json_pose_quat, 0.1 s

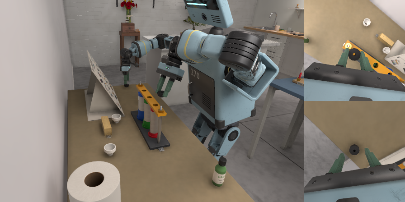R 382 -540 943, 0 1 -100, 43 90 0, 62. L 384 163 1151, 40 17 -90, 40 -92 0, 33. Base. Camera 706 910 1513, -31 -84 -45, -94 33 4
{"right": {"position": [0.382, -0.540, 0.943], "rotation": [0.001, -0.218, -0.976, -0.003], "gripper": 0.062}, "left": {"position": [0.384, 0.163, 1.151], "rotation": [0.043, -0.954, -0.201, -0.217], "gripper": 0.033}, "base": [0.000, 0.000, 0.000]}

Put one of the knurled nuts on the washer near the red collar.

{"left": {"position": [0.392, 0.182, 1.152], "rotation": [0.063, -0.936, -0.270, -0.215], "gripper": 0.023}}
